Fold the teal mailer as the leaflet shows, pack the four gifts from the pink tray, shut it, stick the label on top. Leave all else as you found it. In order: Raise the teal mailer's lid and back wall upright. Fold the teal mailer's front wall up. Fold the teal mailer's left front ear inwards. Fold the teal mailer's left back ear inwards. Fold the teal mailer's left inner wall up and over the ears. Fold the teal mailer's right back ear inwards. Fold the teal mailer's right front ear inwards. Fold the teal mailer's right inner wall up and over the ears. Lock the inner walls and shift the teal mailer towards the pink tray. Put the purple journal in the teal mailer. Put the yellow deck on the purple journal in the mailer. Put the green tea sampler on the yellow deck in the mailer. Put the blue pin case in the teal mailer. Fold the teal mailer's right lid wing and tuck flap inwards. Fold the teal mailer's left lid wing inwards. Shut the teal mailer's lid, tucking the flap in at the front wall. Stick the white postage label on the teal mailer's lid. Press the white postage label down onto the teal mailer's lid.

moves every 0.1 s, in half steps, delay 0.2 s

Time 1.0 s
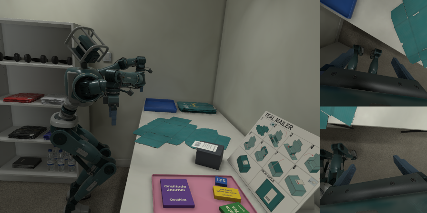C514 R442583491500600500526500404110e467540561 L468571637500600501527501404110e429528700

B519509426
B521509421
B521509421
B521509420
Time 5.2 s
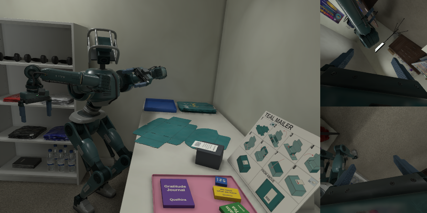C514 R360583484500600500451500413110e427540516 L464533534437503422557569456110e504538651

L646526471543442620500
L646554485543444623500
L640584499544444625500
L626608516543444620500e507516518
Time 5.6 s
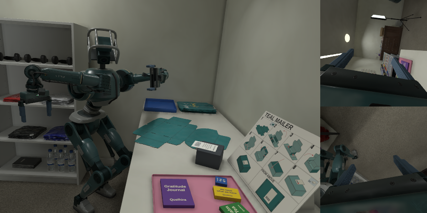C514 R360583484500600500451500413110e427540516 L494535526480493402486599496110e506542655

L617608542538442606500e510522527
L617592573533440582500e511520542
L615572600531440562500e511516554
L604568614529442555500e510518558
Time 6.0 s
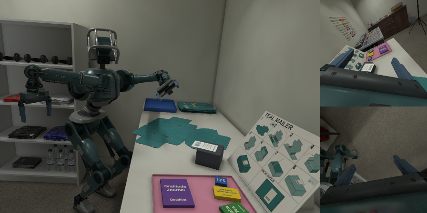C514 R360583484500600500452500413110e427540516 L521556532518522404417555497110e508545661

L587568619528444551500e505512557
L569568623525446548500e502512557
L552560623524448544500e501512550
L537556623525450543500e500510542
